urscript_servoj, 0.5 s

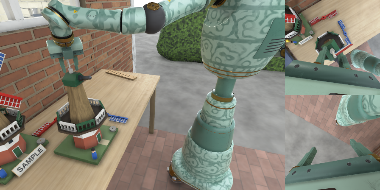R joints -37 -1 18 133 150 120 126, 134 -320 959, -1 0 -100, 0 100 0, 110. L joints -43 65 71 49 112 -103 151, 136 810 1163, 36 1 -93, 5 -100 0, 36. Torso joints 547. Base. Camera -547 821 1402, 77 -38 -51, -45 -89 -1
servoj([-0.6453, -0.0097, 0.3117, 2.3207, 2.6121, 2.0883, 2.1951]) # right
rq_move(0) # right
servoj([-0.7537, 1.1363, 1.2350, 0.8531, 1.9504, -1.7978, 2.6321]) # left
rq_move(172) # left
set_torso([0.547])
set_base([0.000, 0.000, 0.0000])

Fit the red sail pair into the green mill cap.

servoj([-0.8564, 1.1407, 1.4207, 0.8979, 1.9919, -1.9494, 2.7162]) # left
set_base([0.000, 0.000, -0.0001])
